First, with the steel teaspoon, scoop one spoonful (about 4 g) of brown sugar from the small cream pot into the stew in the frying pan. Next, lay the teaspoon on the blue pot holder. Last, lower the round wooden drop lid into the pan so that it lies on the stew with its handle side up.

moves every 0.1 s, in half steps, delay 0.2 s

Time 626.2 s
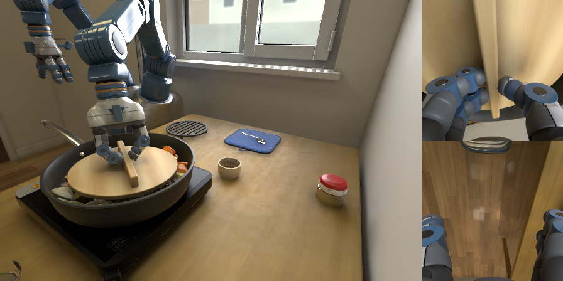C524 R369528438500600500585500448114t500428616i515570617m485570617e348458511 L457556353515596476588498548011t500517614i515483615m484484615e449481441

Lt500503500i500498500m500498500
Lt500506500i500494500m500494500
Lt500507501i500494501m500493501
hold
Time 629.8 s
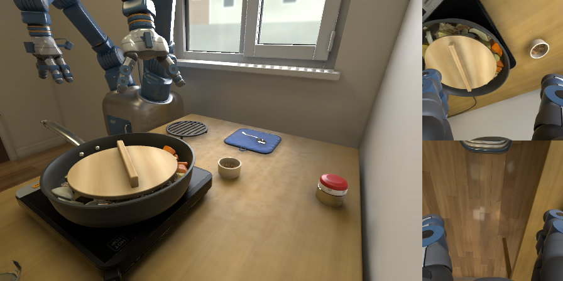C524 R369528438500600500585500448114t500428616i515570617m485570617e348458511 L466524387515596475588498548115t500571616i515429617m484429617e462451475

hold
hold
hold
hold
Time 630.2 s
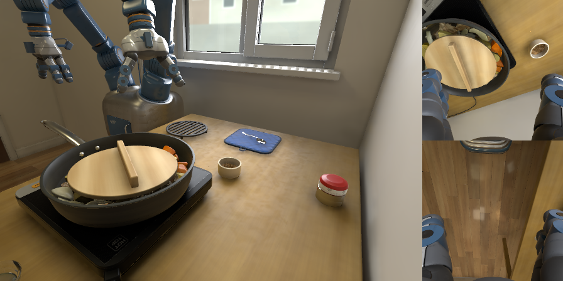C524 R369528438500600500585500448114t500428616i515570617m485570617e348458511 L466524387515596475588498548115t500571616i515429617m484429617e462451475

done
